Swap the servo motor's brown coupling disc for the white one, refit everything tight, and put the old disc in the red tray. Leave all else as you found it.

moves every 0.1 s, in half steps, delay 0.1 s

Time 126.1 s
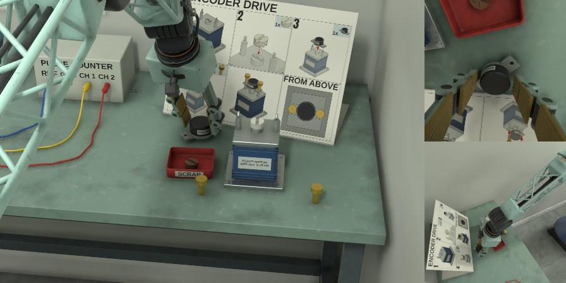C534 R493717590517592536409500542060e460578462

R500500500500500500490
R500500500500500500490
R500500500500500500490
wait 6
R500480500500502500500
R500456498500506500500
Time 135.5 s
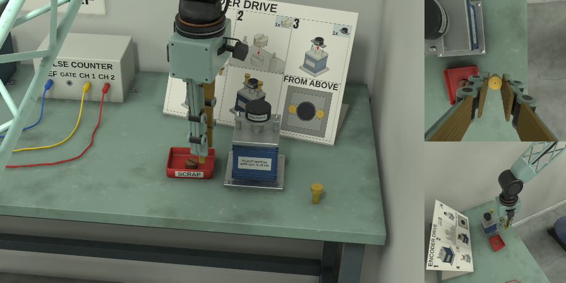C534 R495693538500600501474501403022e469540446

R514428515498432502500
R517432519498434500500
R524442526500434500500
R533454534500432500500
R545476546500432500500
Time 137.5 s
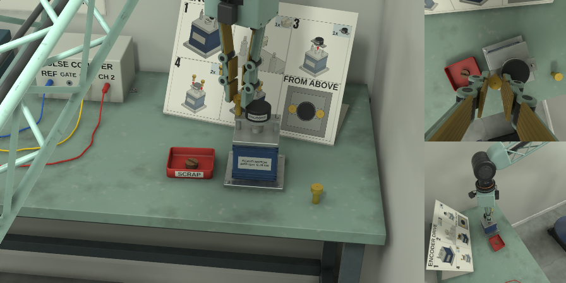C534 R514679557500600500584500445022e478557451

R500504500500548500500
R500504500500570500500
R500504500500580500500
R500504500500582500500
R500504500500580500500
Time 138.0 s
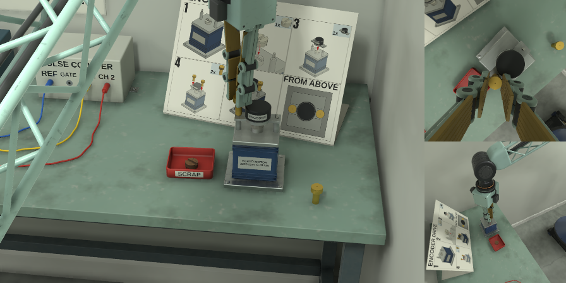C534 R514679557500600500543500410022e478556451

R500504500500580500500
R498504500500582500500
R498504500500582500500
R498504500500580500500
R500504500500582500500
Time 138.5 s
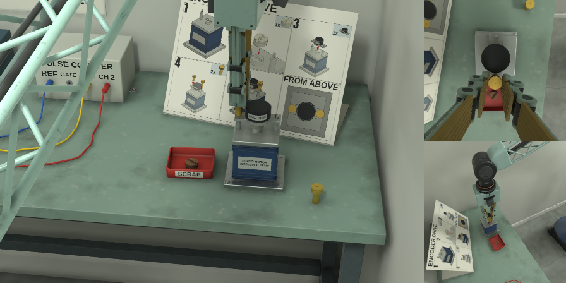C534 R514679557500600500469500405022e478556451

R500504500500582500500
R500504500500580500500
R498504500500580500500
R498504500500582500500
R498504500500582500500
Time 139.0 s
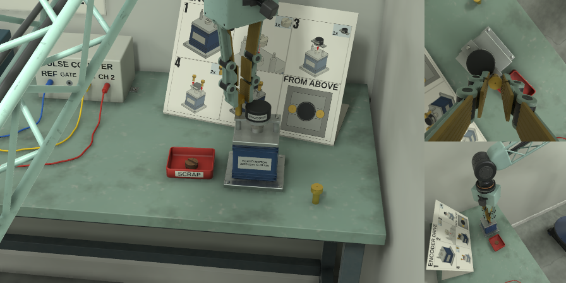C534 R514679557500600500413500451022e478556451

R498504500500580500500
R498504500500580500500
R498504500500582500500
R498504500500582500500
R498504502500582500500
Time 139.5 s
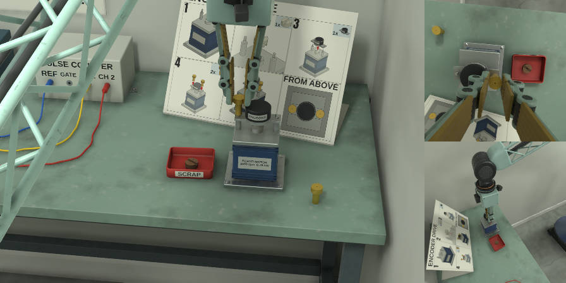C534 R514679557500600500405500532022e478556451

R498504502500580500500
R498504502500580500500
R500504502500582500500
R500504502500582500500
R498504502500580500500
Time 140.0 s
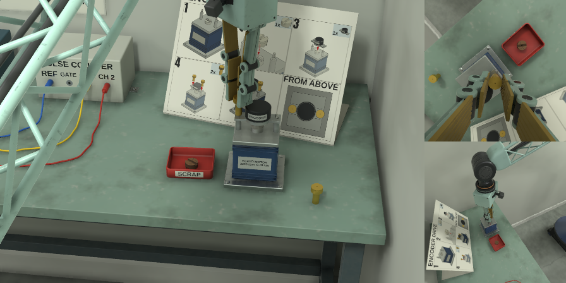C534 R514679557500600500446500584022e478557451

R498504502500580500500
R498504502500582500500
R500504502500582500500
R500504502500580500500
R500504502500580500500
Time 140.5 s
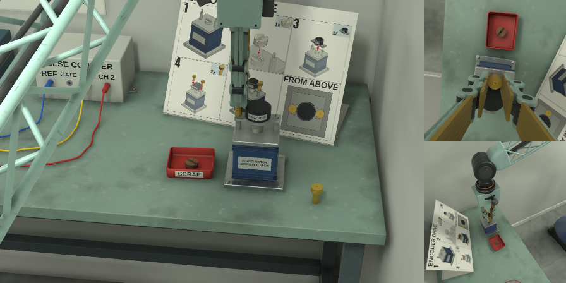C534 R514679557500600500518500598022e478557451

R500504502500582500500
R500504502500582500500
R500504502500580500500
R500504502500580500500
R500504502500582500500
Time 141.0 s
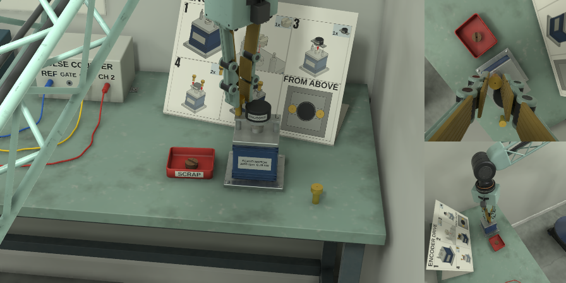C534 R514679557500600500580500560022e478557451

R500504502500582500500
R500504500500582500500
R500504500500576500500
R500504500500548500500
hold
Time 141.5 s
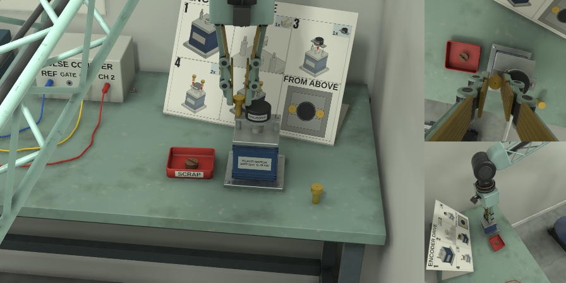C534 R514679557500600500600500492022e478557451

hold
hold
R500504502500496500510
R500504500500488500500
R500504500500464500500
R500502500500436500500
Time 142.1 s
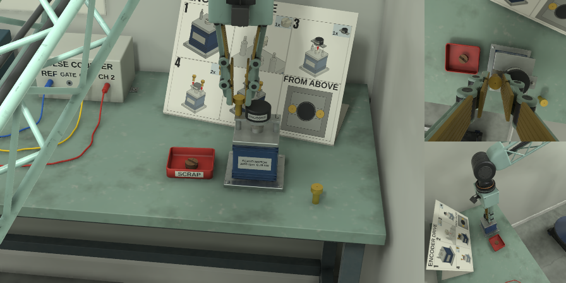C534 R514680557500600500600500493027e478557451

R500500500500422500500
R500500500500422500500
R500500500500422500500
R500498500500422500500
R500498500500422500500
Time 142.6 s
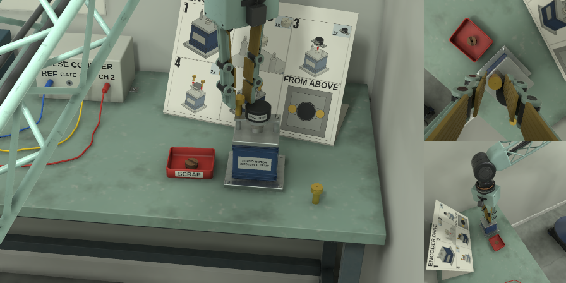C534 R514680557500600500582500557033e478557451

R500500500500422500500
R500500500500422500500
R500498500500422500500
R500498500500422500500
R500500500500422500500
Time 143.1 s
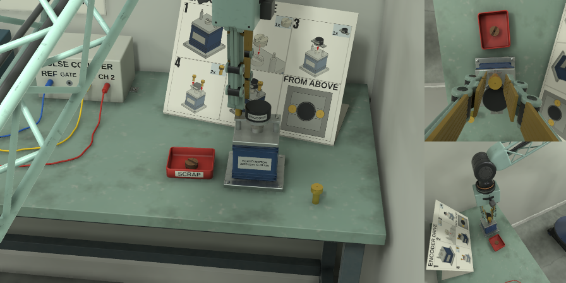C534 R514680557500600500515500599033e478557451

R500500500500422500500
R500498500500422500500
R500498500500422500500
R500500500500422500500
R500500500500422500500
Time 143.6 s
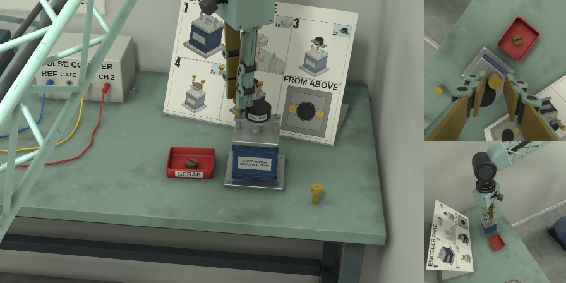C534 R514679557500600500451500587033e478556451

R500500500500422500500
R500500500500422500500
R500500500500422500500
R500500500500422500500
R500500500500422500500
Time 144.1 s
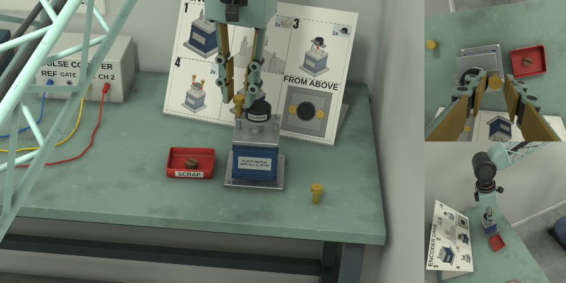C534 R514680557500600500405500532033e478556451

R500500500500422500500
R500500500500422500500
R500500500500422500500
R500500500500422500500
R500500500500422500500
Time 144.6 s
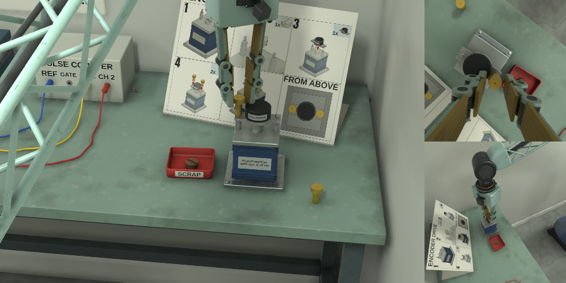C534 R514679557500600500409500460033e478556451

R500500500500422500500
R500500500500422500500
R500500500500422500500
R500500500500422500500
R500500500500422500500
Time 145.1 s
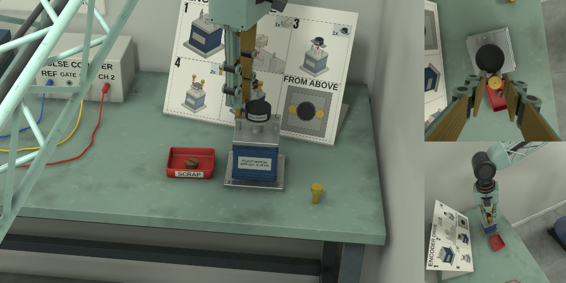C534 R514679557500600500460500409033e478556451

R500500500500422500500
R500500500500422500500
R500502500500422500500
R500502500500424500500
R500500500500422500500
